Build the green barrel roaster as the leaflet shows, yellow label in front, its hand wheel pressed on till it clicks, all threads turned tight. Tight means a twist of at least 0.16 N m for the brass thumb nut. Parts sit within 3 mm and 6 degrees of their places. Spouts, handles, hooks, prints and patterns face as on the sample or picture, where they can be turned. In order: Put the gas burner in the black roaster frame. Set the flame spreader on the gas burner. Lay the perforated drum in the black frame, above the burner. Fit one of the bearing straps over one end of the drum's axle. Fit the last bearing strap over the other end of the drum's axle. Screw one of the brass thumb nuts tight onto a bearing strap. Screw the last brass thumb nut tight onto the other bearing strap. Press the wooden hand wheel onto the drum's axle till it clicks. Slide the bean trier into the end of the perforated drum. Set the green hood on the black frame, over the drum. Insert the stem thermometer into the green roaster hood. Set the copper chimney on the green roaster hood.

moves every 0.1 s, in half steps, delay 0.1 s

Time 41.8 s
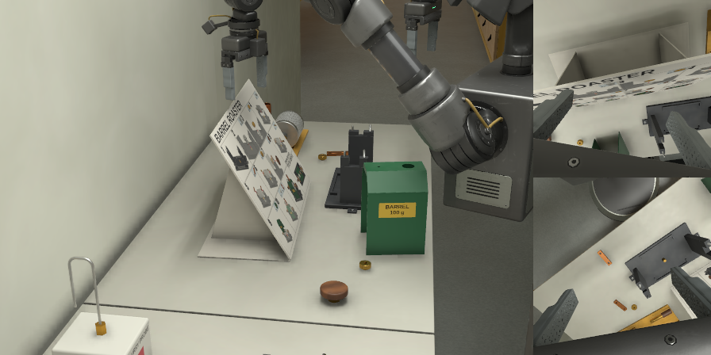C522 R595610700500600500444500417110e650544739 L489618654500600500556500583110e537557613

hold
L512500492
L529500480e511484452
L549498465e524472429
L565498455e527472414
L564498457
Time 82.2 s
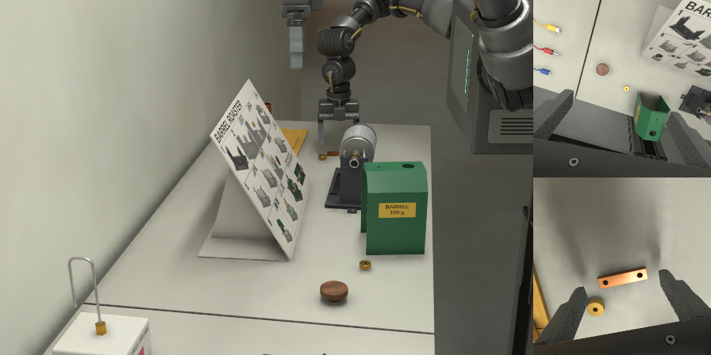C522 R549687752500600500600500499084e582588793 L515582575500600500507500600110e573515547

R501526498
R500518500e503520503
R500508500e506520505
R500502500
hold
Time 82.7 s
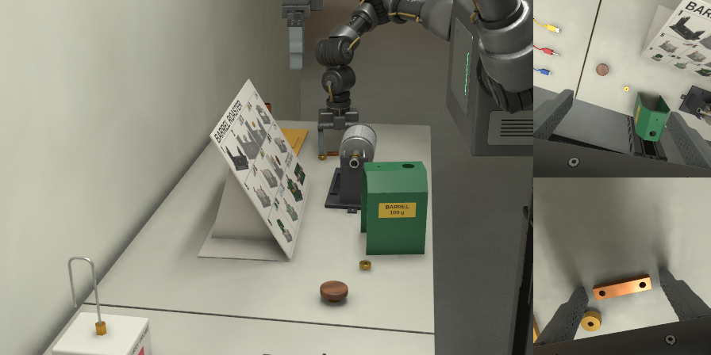C522 R549693752500600500600500499084e581593793 L515582575500600500507500600110e573515548

hold
R500498500500498500460
R500498500500498500460
R500500500500500500460
R500500500500500500460
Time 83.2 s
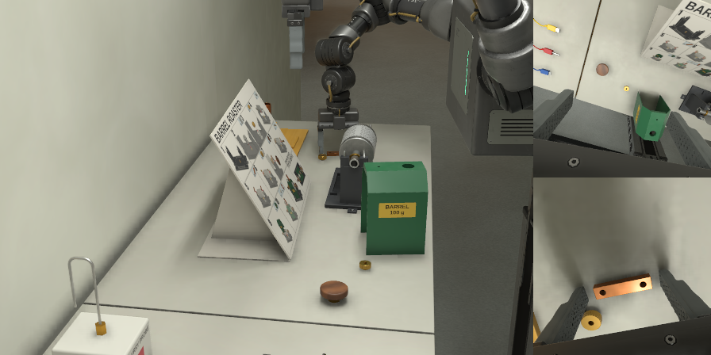C522 R549693752500600500600500500081e581593793 L515582575500600500507500600110e573515548

R500500500500500500460
R500500500500500500490
R501500498500500500490
R501500498500500500490
R500500500
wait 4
R500472500
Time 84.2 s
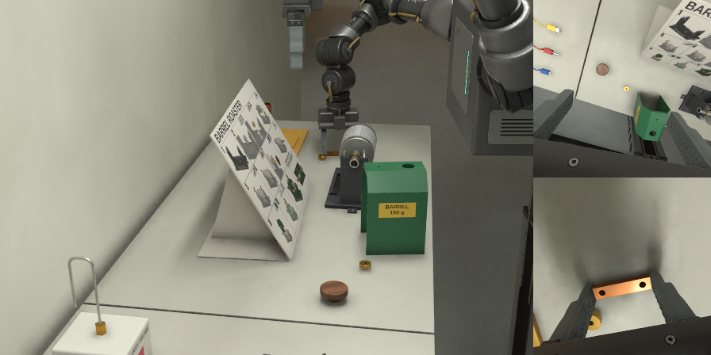C522 R549693752500600500600500500064e581593793 L515582575500600500507500600110e573515548

R497444495
R481426469497502503500
R464418440496506505500
R451426415497506503500e433450455
R446438401497506503500e419450438
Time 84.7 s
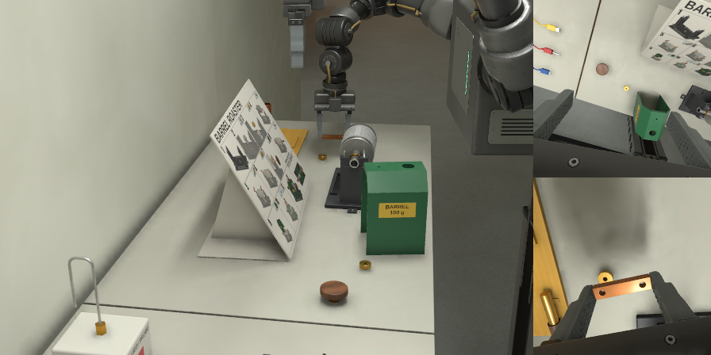C522 R544676743497600498600503497064e579586791 L515582575500600500507500600110e573515548

R451442393495506503500e424456435
R462444389495506503500e429458432
R476446384496506502500e429444416
R487446383497506500500e437434409
R499450385497506500500e447444407
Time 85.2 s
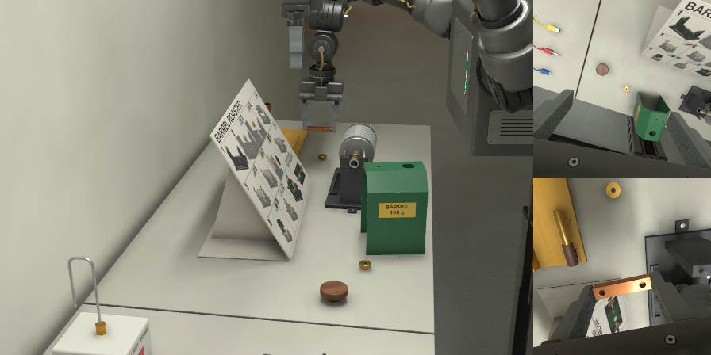C522 R533661713495600496599505491064e558572772 L515582575500600500507500600110e573515548

R508452383497506497500e453454407
R521456383498506496500e458456400
R533458385501506496500
R547462389504506495500
R556470394504506495500
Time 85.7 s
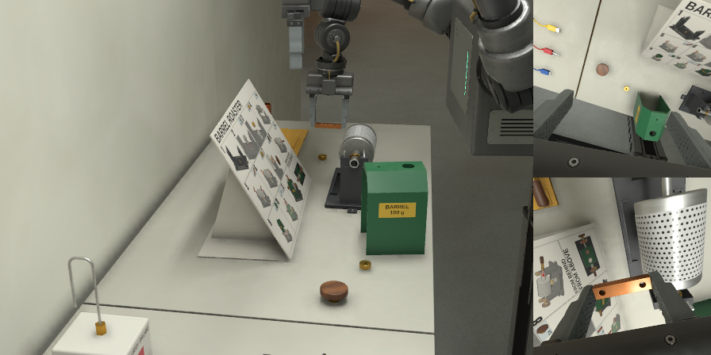C522 R538648681497600496599502485064e545558744 L515582575500600500507500600110e573515548

R559496406504506495500
R554522425504504495500
R533538457503502497500
R510542485e487526469
R500528500
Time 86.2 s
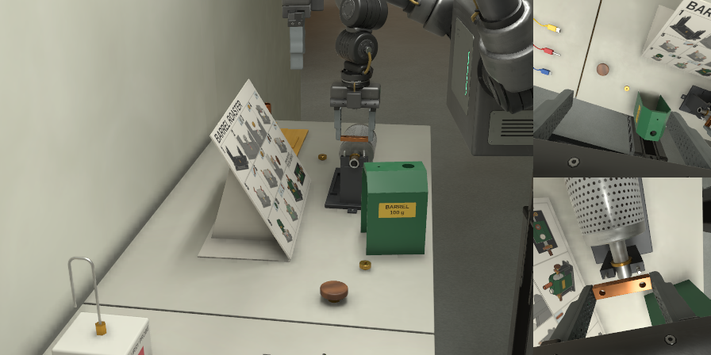C522 R550651661500600500598500481064e539557717 L515582575500600500507500600110e573515548

hold
R500500503
hold
hold
R500504500
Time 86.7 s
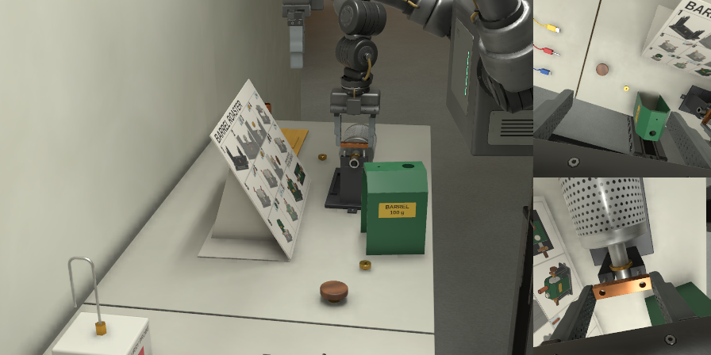C522 R550654661500600500598500481064e538559716 L515582575500600500507500600110e573516548

R502508501
R500508503
R502508501
R500506500
R500506500
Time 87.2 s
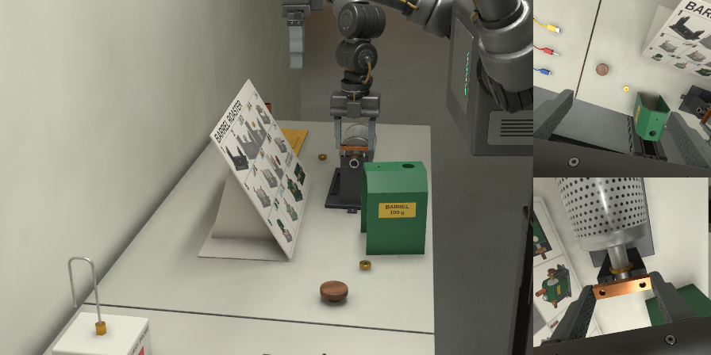C522 R551656662500600500598500481064e537561716 L515582575500600500507500600110e573516548

R500506500
R500506500
hold
hold
hold
R501508498
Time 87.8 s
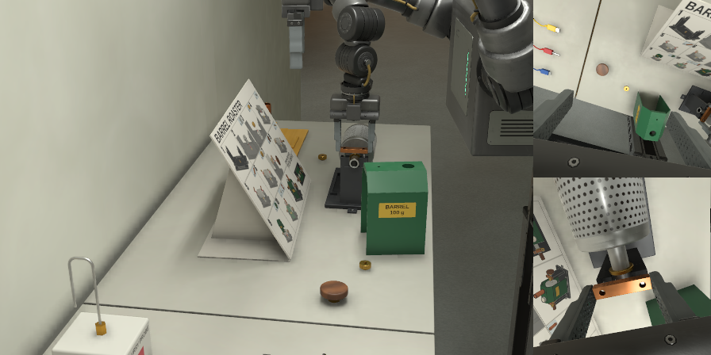C522 R550657662500600500598500481064e537562715 L515582575500600500507500600110e573516548

R501516498
R500516500
R498512499
hold
R501504498
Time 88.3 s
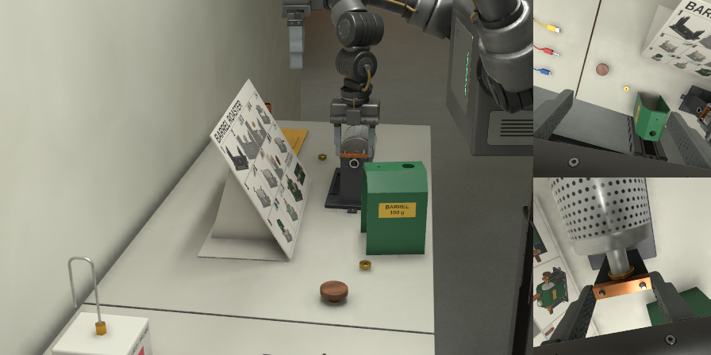C522 R550660662500600500598500481064e536565715 L515582575500600500507500600110e573515548

hold
hold
R500504500500500500511
hold
hold
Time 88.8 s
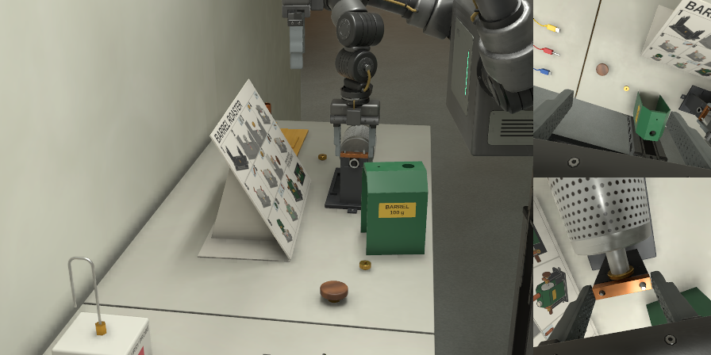C522 R551661662500600500598500481075e536565715 L515582575500600500507500600110e573516548

hold
R500496500
R500480500
R500462500
R502444501
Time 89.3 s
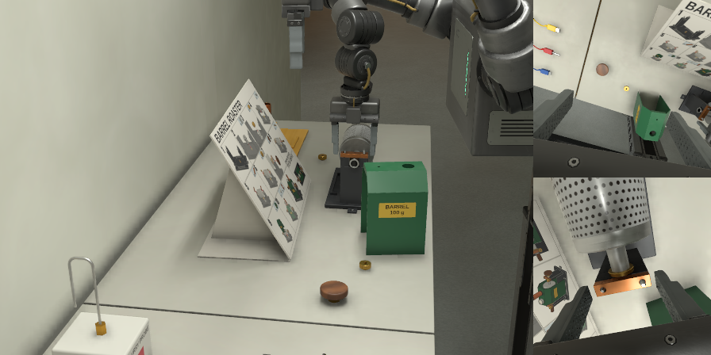C522 R550658661500600500598500481075e536564715 L515582575500600500507500600110e573516548

R503434500
R501444498
R500462500
R500480500
hold
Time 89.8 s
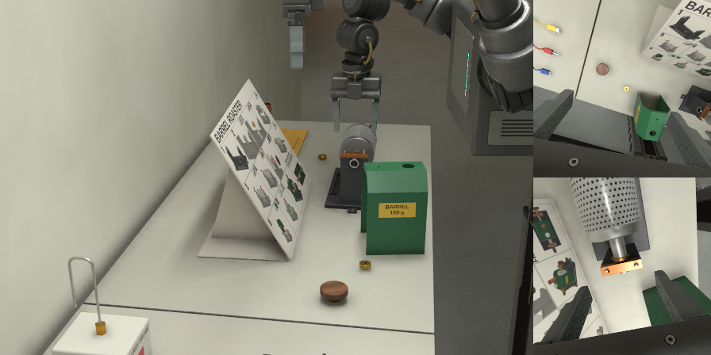C522 R551644662500600500598500481075e541553718 L515582575500600500507500600110e573516548

hold
hold
R500500500 B499500499
Re503492497 B493500491
B481500475
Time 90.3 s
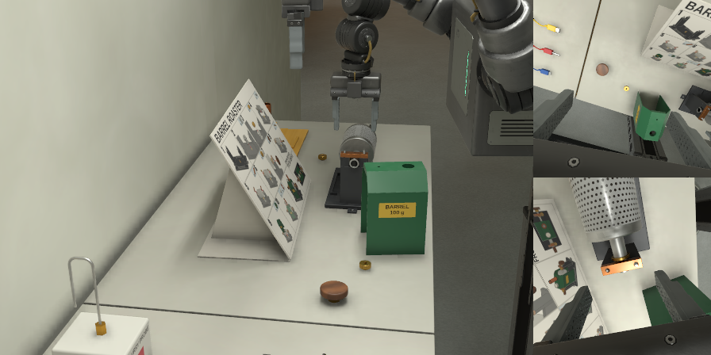C522 R551644662500600500598500480075e543552719 L515582576500600500508500600110e574515548

L505498504 B469501457
R512496505 B459502444
R512496507 B453503437
L509496505 B451503435
B454503440
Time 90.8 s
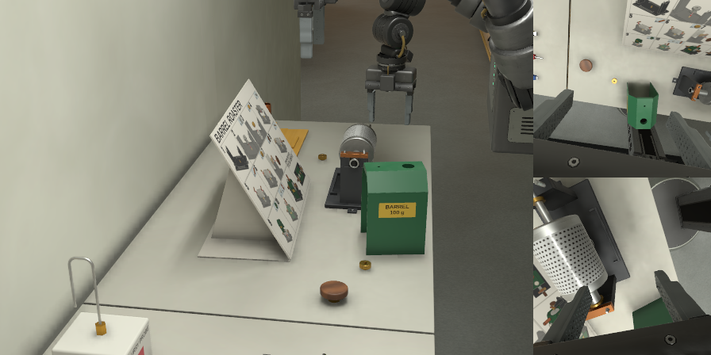C522 R580644677500600500592500461075e583552733 L527581601500600500529500596110e577515560

B460502448
L491504492 B469501461
B482501477
L493502499
R492502501 L492504501
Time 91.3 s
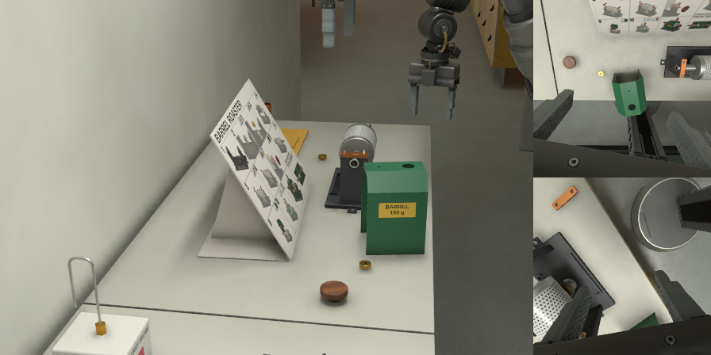C522 R599644681500600500586500449075e608552738 L537581612500600500540500591110e581515567

hold
hold
hold
hold
hold
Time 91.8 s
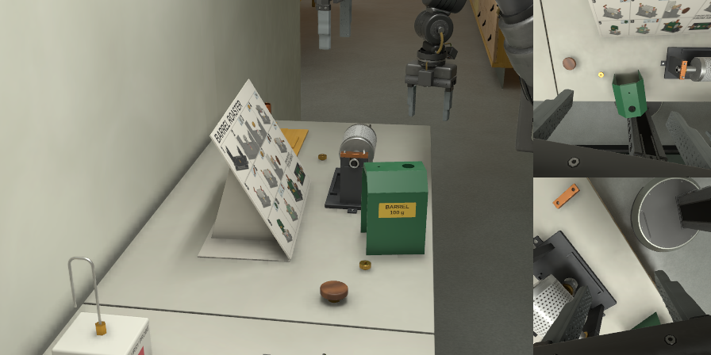C522 R598644681500600500586500449075e608552737 L535582612500600500540500592110e581515566

hold
hold
hold
R500516516500496500509
R501534537500490500500
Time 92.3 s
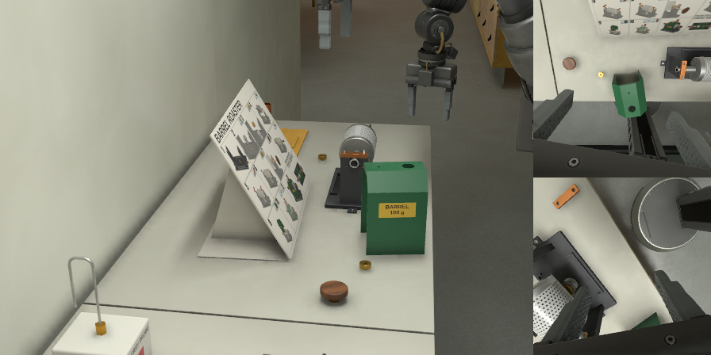C522 R597644681500600500586500450075e608552737 L535582612500600500540500592110e581515566

R499556558500486500500
R494572573500482500500
R492580582500478500500
R494580583499478502500
R495580581502478501500e525562564
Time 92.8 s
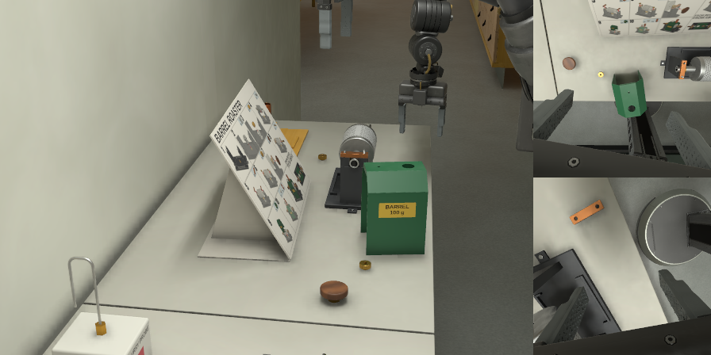C522 R596665702500600499594499467084e611569755 L535582612500600500540500592110e581515566

R496578580502478501500e528558557
R496574577502480501500e531556551
R495566569500482500500e532550547
R497552554500486500500e526538534
R498532534502492501500
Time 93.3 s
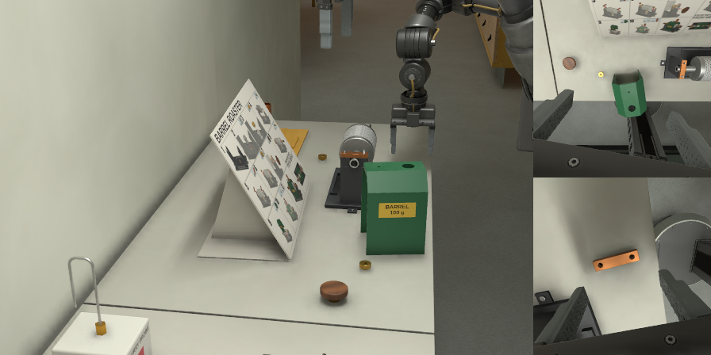C522 R595682720501600500598499483084e617582767 L535582612500600500540500592110e581515566

R500516516502496501500
hold
hold
hold
R498514499
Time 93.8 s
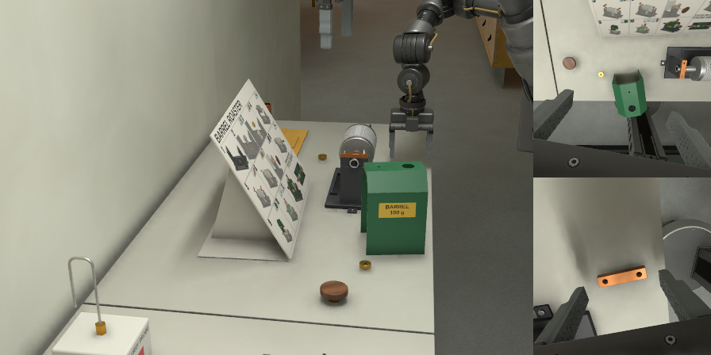C522 R595686723500600500599500485084e619585769 L535582612500600500540500592110e581515566

R498528499
R498532499
R500528500
R501518498
R500508500
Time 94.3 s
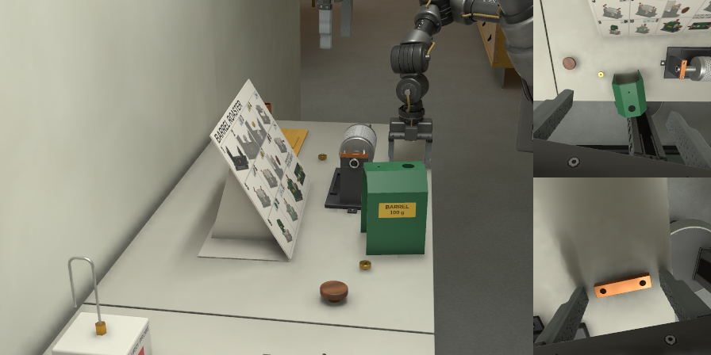C522 R595693723500600500599500485084e618590769 L535582612500600500540500592110e581515566

hold
hold
R500500500500500500460
R500500500500500500460
R500500500500500500460
R501498498500500500460
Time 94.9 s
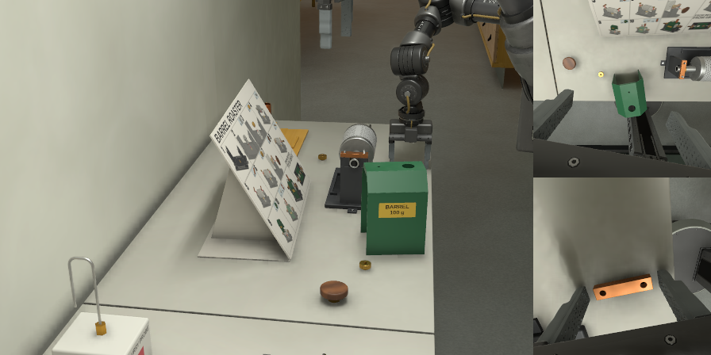C522 R595693723500600500599500486074e618591769 L535582612500600500540500592110e581515566

R501498498500500500460
R500500500500500500490
R500500500500500500490
R500500500500500500490
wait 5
R500476500
R500448500
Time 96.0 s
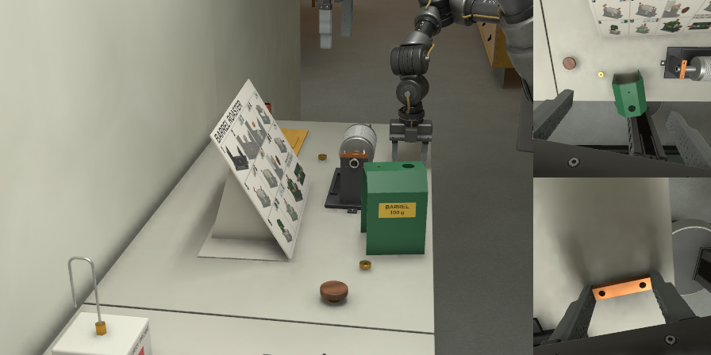C522 R595693723500600500599500486064e618591768 L535582612500600500540500592110e581515566

R500420500e512434505
R501400498e516422503
R495388496e520416501
R487390497e519416492
R460402488498502499500e505426478
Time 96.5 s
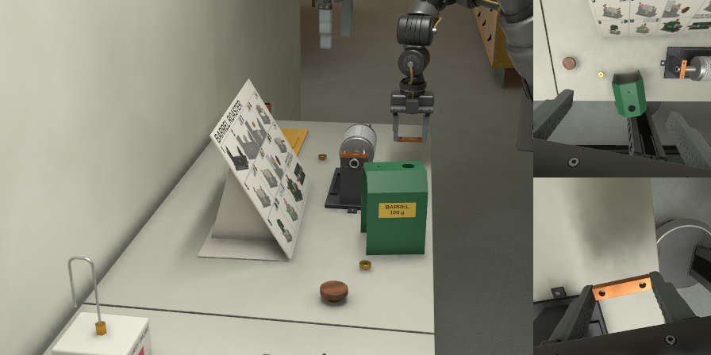C522 R594668723500600500599500485064e623569769 L535582612500600500540500592110e581515566

R434420479e483444460
R409448472500502500500e460466444
R396472469502504501500
R398492470502504501500
R409504475500504500500
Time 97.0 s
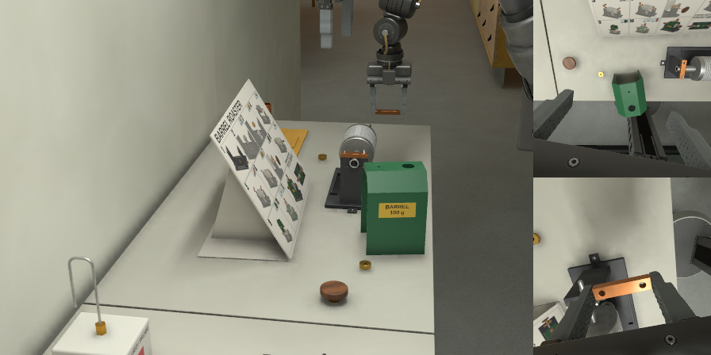C522 R572652716500600500599500483064e613561754 L535582612500600500540500592110e580515566

R439516483
R465524489
R487518497
hold
hold
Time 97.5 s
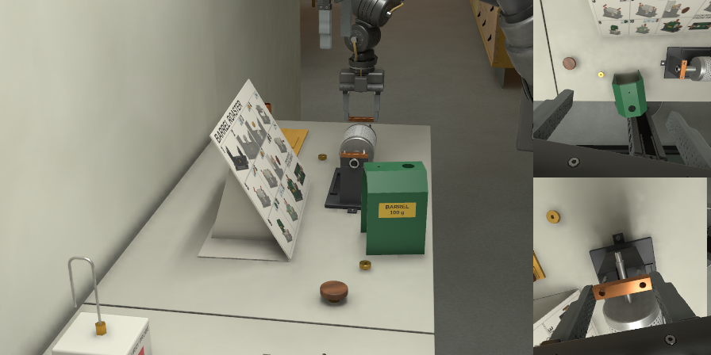C522 R560655713501600500598499482064e607565747 L535582612500600500540500592110e580515566

hold
R500504500502500501500
R500508500
R503510500
R503508500
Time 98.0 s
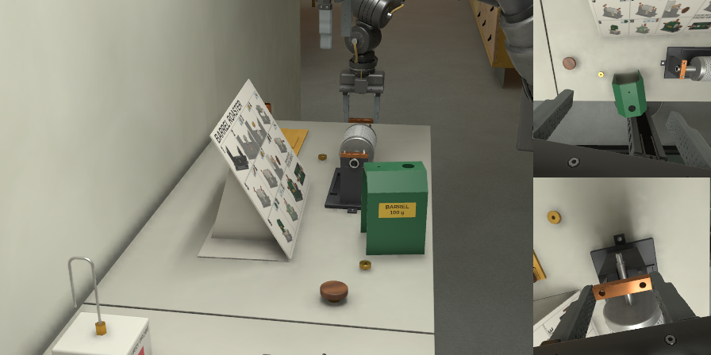C522 R560656713500600501598500482064e607566747 L535582612500600500540500592110e580515566

R502506501
R500506500
R500506500
R500506500
hold
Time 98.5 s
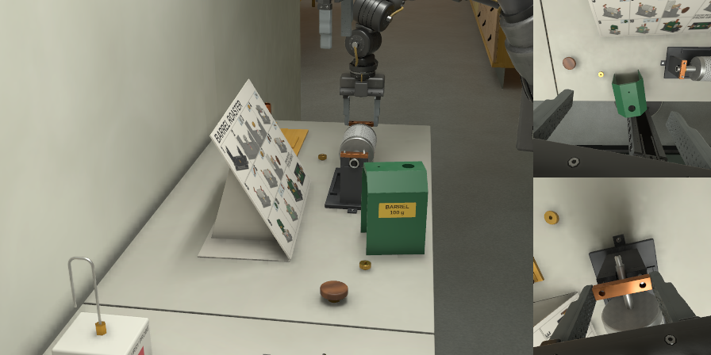C522 R560659713500600500598500482064e606567747 L535582612500600500540500592110e580515566

hold
hold
R500508500
R500516500
R500516500
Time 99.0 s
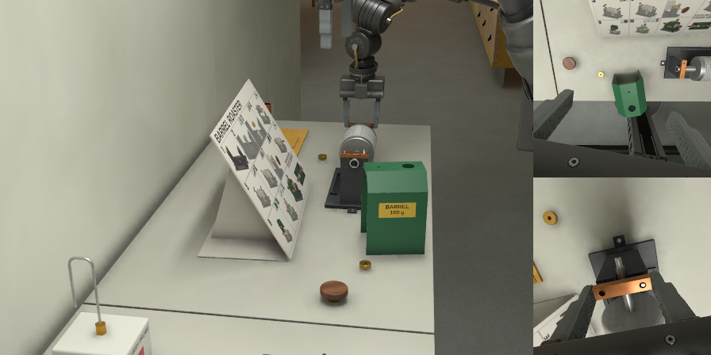C522 R560661713500600501598500482064e606569747 L535582612500600500540500592110e580515566

R500510500
hold
hold
R500502500500502500510
hold
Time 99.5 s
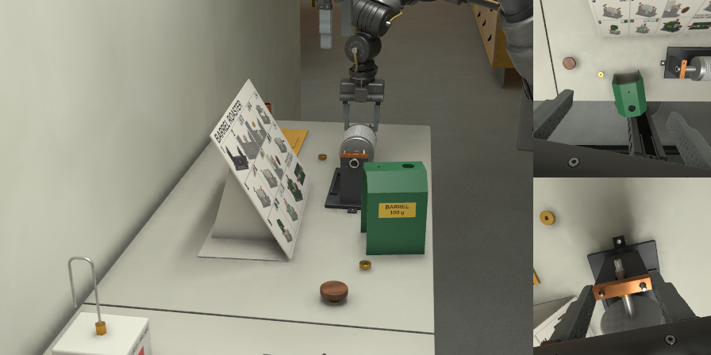C522 R560662713500600500598500481064e605569748 L535582612500600500540500592110e580515566

R500502500
hold
hold
hold
R500486500
R500460500
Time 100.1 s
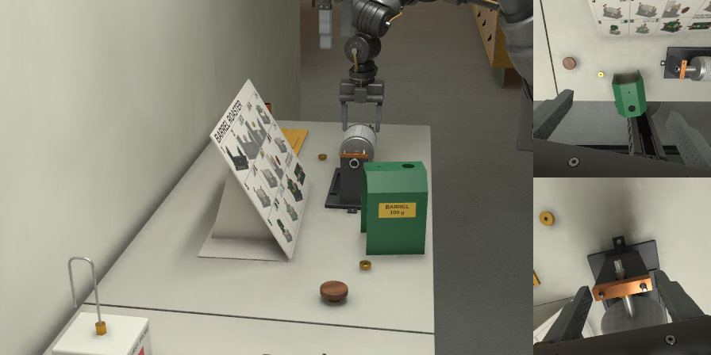C522 R560662713500600500598500481074e605570748 L535582612500600500540500592110e580515566

R485456521500480500470e509464495
R456474560500448500500e503474490
R433500587500426500500e491492480
R424518595500418500500
R425538594502420501500e472542471
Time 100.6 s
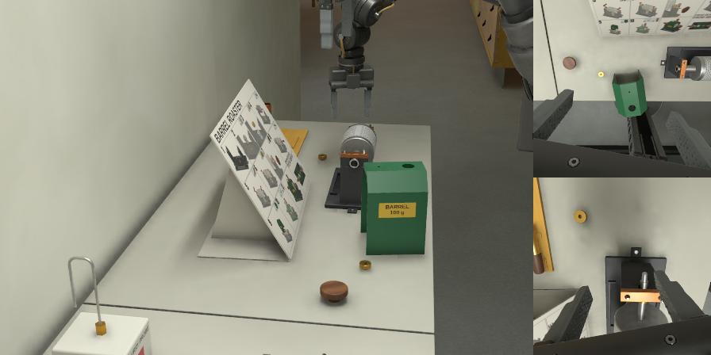C522 R552656724500600500599500514074e606564745 L535582612500600500540500592110e581515566

R435564582502430501500e463580472
R453586560502448501500e465604476
R475600534502470501500e474604481
R491596514502486501500e485588487
R499574504e495564491
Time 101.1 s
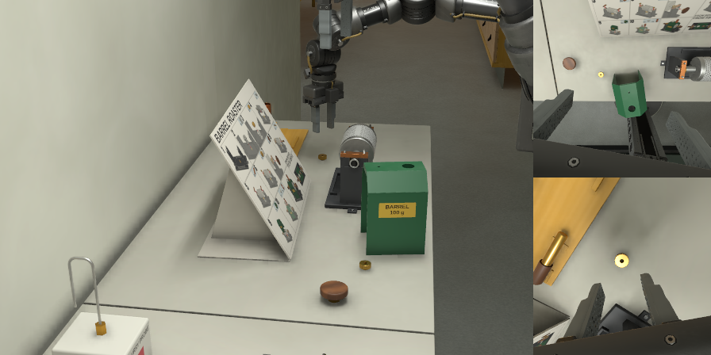C522 R537677743501600500576500565044e597589737 L535582612500600500540500592110e581516566

R500546500
hold
R501502498
hold
hold
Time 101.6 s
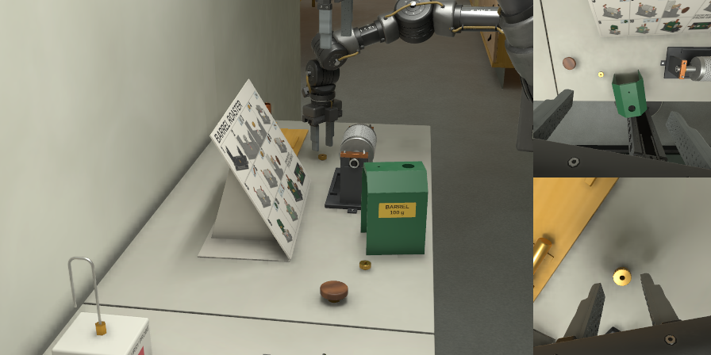C522 R537685743500600501575500566044e596594736 L535582612500600500540500592110e581515566

R499516502
R499532502499500502500
R501536498
R500530500
R500520500
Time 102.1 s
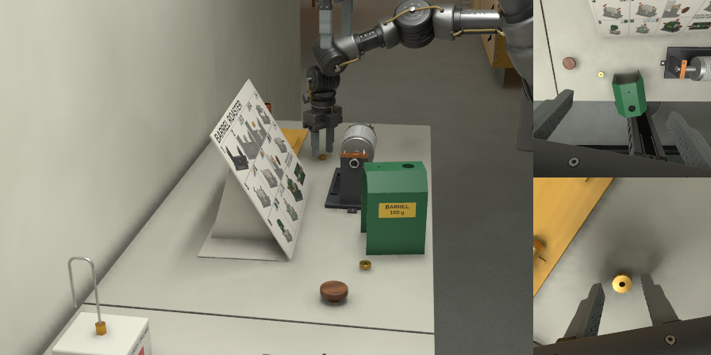C522 R537691743499600500575500566044e596599735 L535582612500600500540500592110e581515566

R500510500
hold
hold
R500500500500500500475
hold
hold
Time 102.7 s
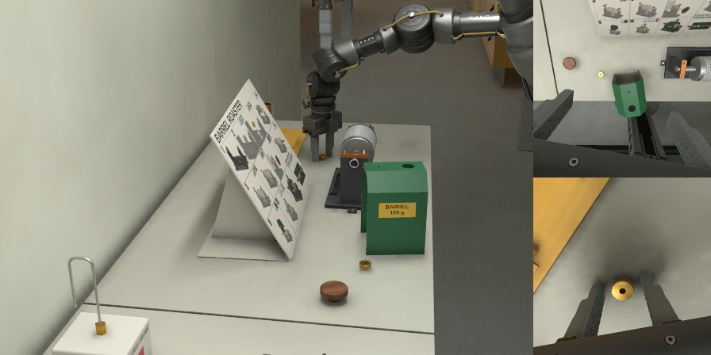C522 R537693743499600500575500566044e596600734 L535582612500600500540500592110e581515566

hold
hold
hold
hold
R502498501500500500496
hold
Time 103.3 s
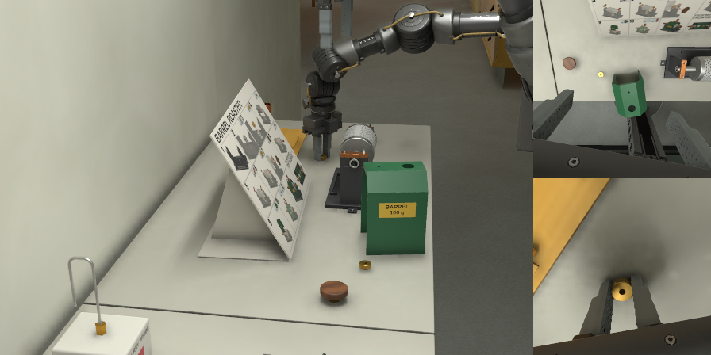C522 R537693743499600500575500566022e596601734 L535582612500600500540500592110e581515566

R500500500
hold
hold
hold
R500474500
R500444500
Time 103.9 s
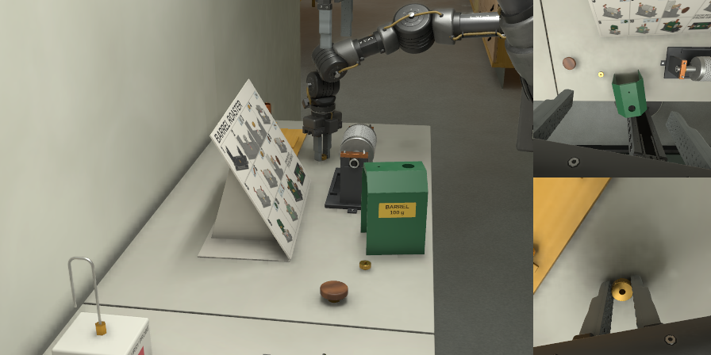C522 R537693743499600500575500566022e596600734 L535582612500600500540500592110e581515566

R502412501
R504392498
R505382497498492499500
R508384491500480497500
R517402483501452498500
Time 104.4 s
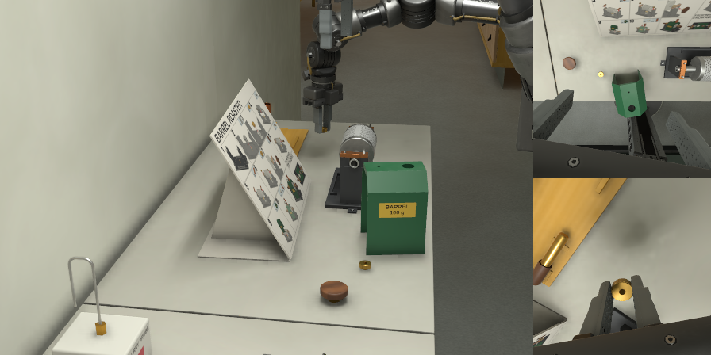C522 R537669743499600500574501568022e598583739 L535582612500600500540500592110e580515566

R526432472500424500500
R531460469498410499500
R534484465498406499500
R534496465500404500500
R532498467500404500500e515476513
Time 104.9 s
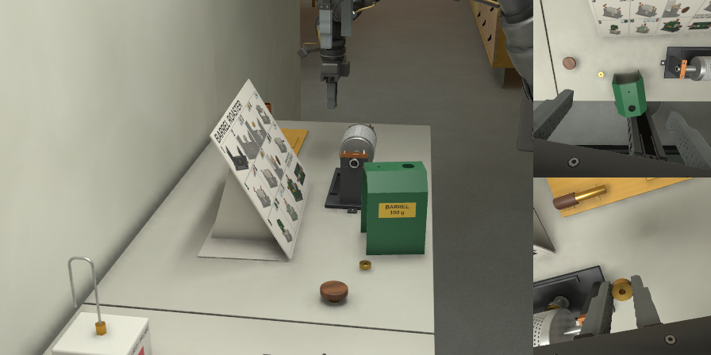C522 R545652735500600500504500600022e605563743 L535582612500600500540500592110e581515566

R531498466500406500500
R532496464498404499500e512480507
R534496465500404500500e511482506
R532496467500404500500
R532496467500404500500
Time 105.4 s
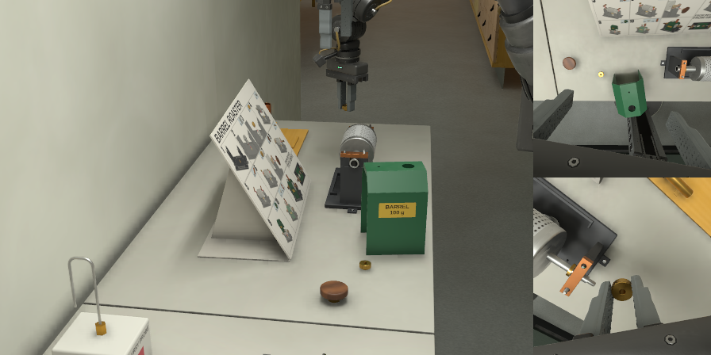C522 R554652725500600500424500564022e609557745 L535582612500600500540500592110e580515566

R532496464498406499500e508482496
R532496464498404499500e507488501
R532498467500406500500e505484497
R530502470500412500500
R527508473501420498500
